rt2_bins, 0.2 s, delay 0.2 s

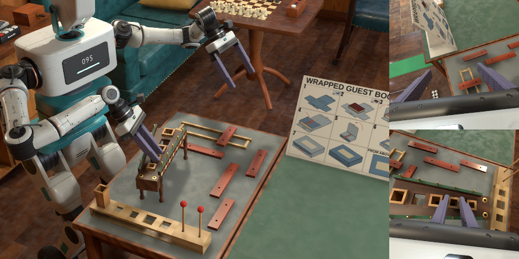R 508 -43 137, 53 25 -81, 43 -90 0, 30. L 534 391 251, 61 5 -79, 9 -100 0, 128. Base. Camera 1513 -1022 1196, -54 63 -57, 76 64 -1

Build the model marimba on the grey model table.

0 128 128 128 128 128 128 166 128 128 128 128 128 128 0 128 128 128
